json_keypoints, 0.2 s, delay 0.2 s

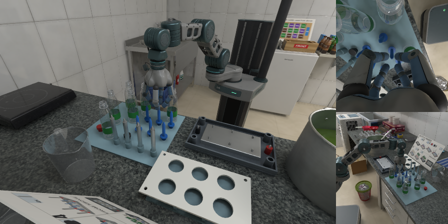R 721 -18 120, 0 0 -100, -57 82 0, 27, tips 0 -24 158, 23 0 158, 0 23 158, -23 0 158. Base. Camera 1148 439 484, -61 -57 -55, -69 72 1
{"arm": {"points": [720.8, -18.3, 240.3, 734.2, -37.6, 120.3, 707.0, 1.3, 120.4], "thumb": [0.0, -23.5, 157.8], "index": [23.0, 0.0, 157.6], "middle": [0.0, 22.9, 157.6], "ring": [-23.0, 0.0, 157.6]}, "base": [0.0, 0.0, 0.000]}

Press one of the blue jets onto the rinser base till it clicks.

{"arm": {"points": [721.0, -17.4, 231.8, 734.6, -36.8, 111.7, 707.3, 2.4, 111.8], "thumb": [0.0, -23.7, 157.9], "index": [23.3, 0.0, 157.7], "middle": [0.0, 23.3, 157.7], "ring": [-23.3, 0.0, 157.7]}}
